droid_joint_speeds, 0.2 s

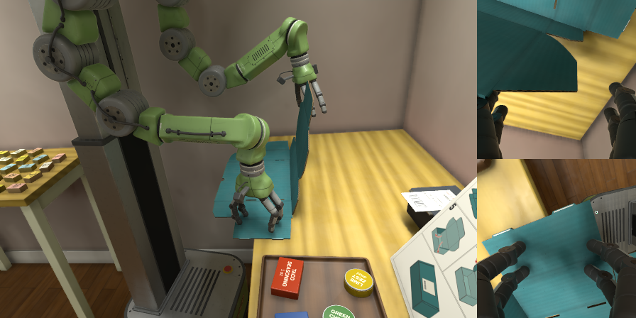R joints -5 -33 57 61 149 102 -16, 390 -169 18, 1 1 -100, -98 20 0, 75, tips 18 -45 146, 18 46 147, -18 45 147, -18 -45 147. L joints 7 -5 32 95 125 141 51, 502 253 195, 22 3 -98, -39 92 -6, 126, tips 19 74 147, 18 -74 146, -18 -74 147, -18 74 147. Torso joints 804. Base. Camera 565 -783 521, -29 85 -44, 96 27 -10

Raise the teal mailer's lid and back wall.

[0.00, 0.00, 0.00, 0.00, 0.00, 0.00, 0.00, 0.43, 0.000, 0.000, 0.000, 0.000, 0.000, 0.000, 0.000, 0.000, 0.000, 0.000, 0.000, 0.000, -0.05, -0.59, 0.56, 0.05, -0.62, 0.78, -0.61, 0.00, 0.000, 0.000, 0.000, 0.000, 0.000, 0.000, 0.000, 0.000, 0.000, 0.000, 0.000, 0.000, 0.000, 0.000, 0.000, 0.00]
